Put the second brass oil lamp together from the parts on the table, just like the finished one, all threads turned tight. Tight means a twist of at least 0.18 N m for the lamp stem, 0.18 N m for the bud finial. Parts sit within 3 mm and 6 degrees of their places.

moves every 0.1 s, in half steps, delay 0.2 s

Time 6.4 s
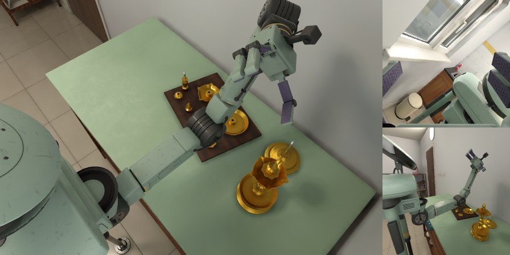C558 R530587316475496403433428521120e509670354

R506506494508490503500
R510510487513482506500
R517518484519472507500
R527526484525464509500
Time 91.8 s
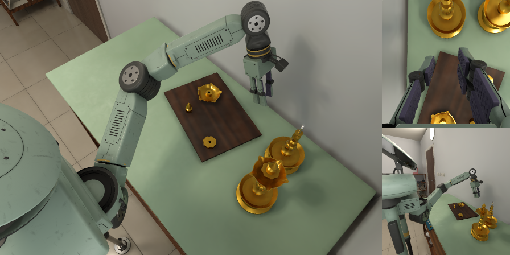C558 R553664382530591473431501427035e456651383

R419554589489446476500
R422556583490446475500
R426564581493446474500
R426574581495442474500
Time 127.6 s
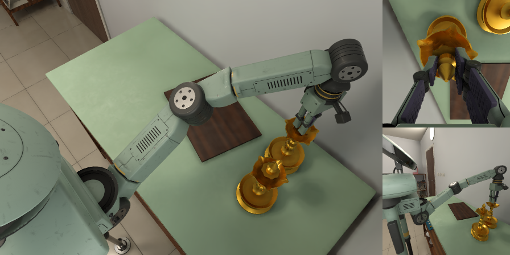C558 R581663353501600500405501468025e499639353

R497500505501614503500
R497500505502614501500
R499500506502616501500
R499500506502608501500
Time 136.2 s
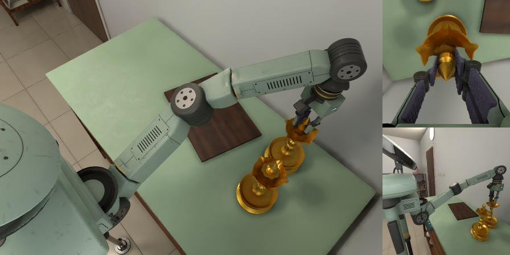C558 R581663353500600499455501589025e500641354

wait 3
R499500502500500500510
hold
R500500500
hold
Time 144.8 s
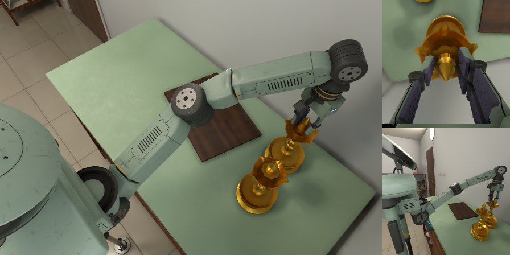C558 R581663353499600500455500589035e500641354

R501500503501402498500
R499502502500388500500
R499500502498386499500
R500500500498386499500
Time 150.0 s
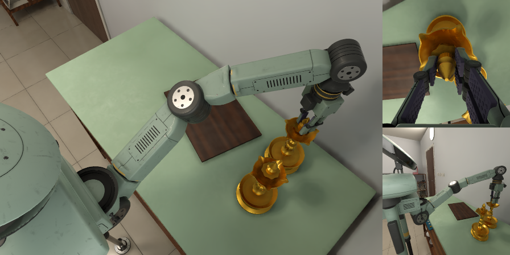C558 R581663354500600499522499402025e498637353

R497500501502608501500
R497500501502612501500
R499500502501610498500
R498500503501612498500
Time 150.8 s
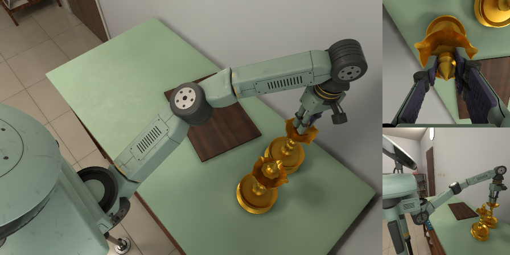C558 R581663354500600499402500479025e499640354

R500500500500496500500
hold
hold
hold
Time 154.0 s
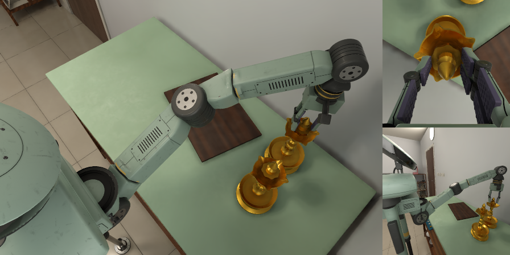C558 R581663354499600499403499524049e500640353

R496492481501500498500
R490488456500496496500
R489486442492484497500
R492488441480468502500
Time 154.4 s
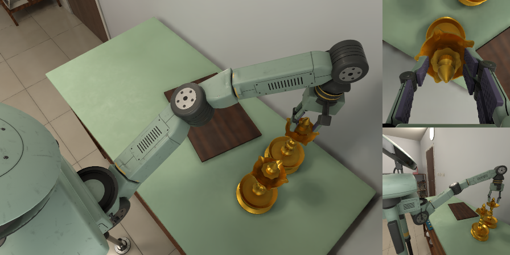C558 R581662351500600500403500523052e500640353

R499490445470456503500
R503490453466448502500
R508488458463446498500
R509490459464446494500
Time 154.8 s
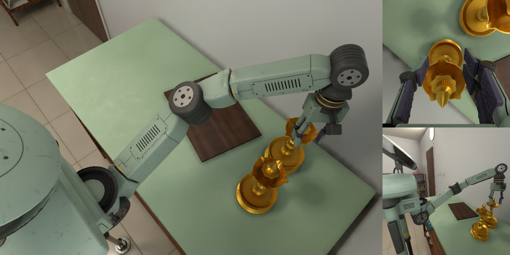C558 R579660339501599485400501499052e498640355

R510490457464444489500
R510488454464444487500
R512486451466444483500
R513486452468446480500
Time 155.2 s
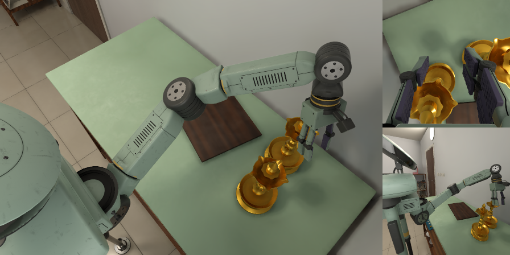C558 R582658330517592465408501460052e494644361

R515486450470446477500
R512486454475450475500
R508488460480458478500
R507490469484470483500
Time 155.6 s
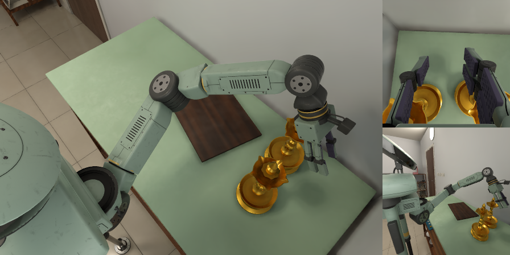C558 R584655320544579458430501428052e483649372

R505496484490484489500
R501500494496494495500
R500500500
hold
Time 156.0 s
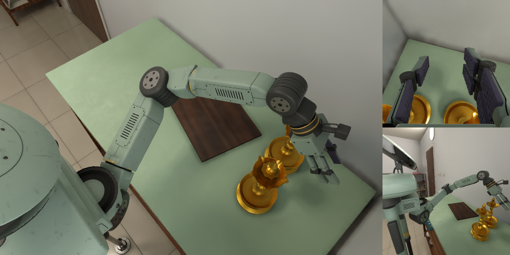C558 R586654315559570461445500416052e476648376

hold
hold
R500502500
R502504501
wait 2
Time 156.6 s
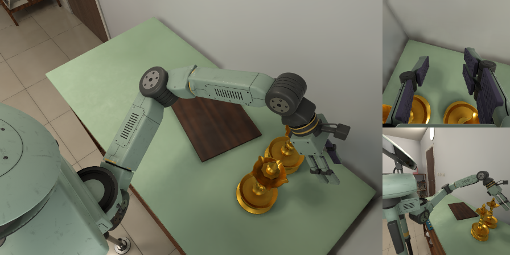C558 R585654315560570461445500416052e476649376

hold
hold
hold
hold
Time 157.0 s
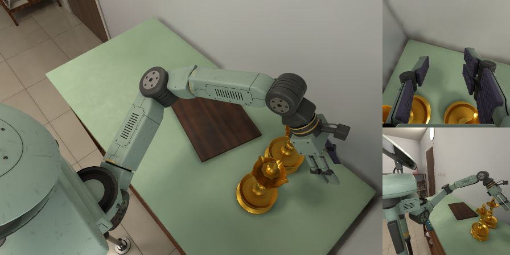C558 R586654315560570461445500416052e476649376

hold
hold
hold
hold
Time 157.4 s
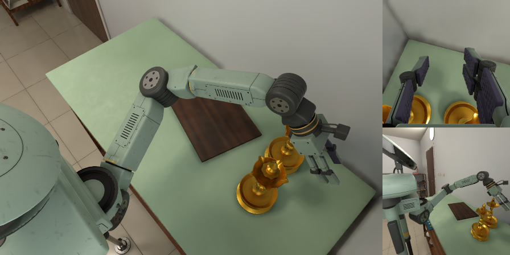C558 R586654315560570461445500416052e476649376

done
